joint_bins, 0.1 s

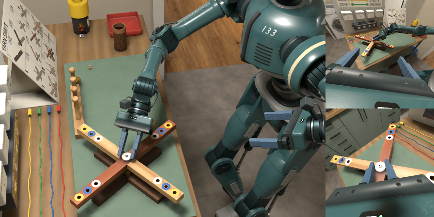R joints 60 10 -68 78 -133 45 14, 593 116 118, 52 63 -58, 77 -64 -1, 29. L joints -41 51 79 132 125 -74 142, 297 346 330, 64 -66 -39, -75 -66 -11, 110. Torso joints 438. Base. Camera 846 1062 1221, -26 -68 -69, -93 37 0

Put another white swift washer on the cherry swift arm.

127 128 128 128 126 126 128 54 128 128 128 128 128 128 128 255 128 128 128 128
